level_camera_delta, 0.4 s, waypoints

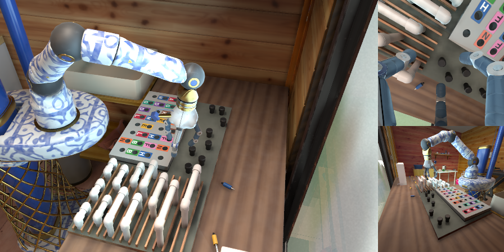R -29 753 789, -16 99 -4, 25 8 96, 72, tips 0 -51 147, 35 20 147, -35 20 147. Base. Camera 920, 0 65 76, 100 -1 0

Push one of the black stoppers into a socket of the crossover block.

R517521506500500500479t500514500i492495500m508495500 B500500500
